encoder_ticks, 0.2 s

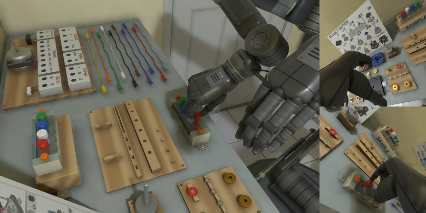R joints 124 39 -111 121 -117 89 -93, 502 -184 76, 1 -27 -96, 99 -16 5, 8, tips 15 31 124, 15 61 125, 6 45 63, -10 43 56, -22 41 51. L joints 115 17 -70 93 -111 103 -110, 531 12 240, 0 0 -100, -100 0 0, 96, tips 15 12 123, 21 -106 124, 4 -106 125, -13 -107 122, -28 -104 102. Torso joints 176. Camera 825 158 517, -39 -63 -67, -86 51 2
3461,2486,789,3420,716,3063,985,8,15,31,124,15,61,125,6,45,63,-10,43,56,-22,41,51,3357,2239,1246,3104,786,3221,796,96,15,12,123,21,-106,124,4,-106,125,-13,-107,122,-28,-104,102,176

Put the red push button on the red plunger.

3457,2483,788,3417,714,3062,986,0,15,38,122,16,54,123,6,45,63,-10,43,55,-21,41,51,3356,2239,1246,3104,786,3221,796,96,15,12,123,21,-106,124,4,-106,125,-13,-107,122,-28,-104,102,176
